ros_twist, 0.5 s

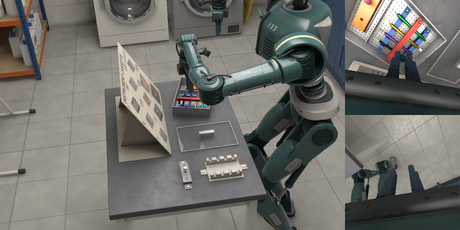R 293 -387 952, -1 0 -100, -14 -99 1, 26. L 424 19 914, -2 1 -100, -32 95 1, 12. Base. Camera 385 1587 1968, 6 -79 -60, -100 -3 -5

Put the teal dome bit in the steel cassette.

right_twist: {linear: {x: 0.000, y: 0.000, z: 0.000}, angular: {x: 0.00, y: 0.00, z: 0.00}}
right_gripper: {position: 0.026}
left_twist: {linear: {x: -0.005, y: -0.204, z: -0.009}, angular: {x: 0.00, y: 0.00, z: -0.12}}
left_gripper: {position: 0.000}
cmd_vel: {linear: {x: 0.000, y: 0.000}, angular: {z: 0.000}}
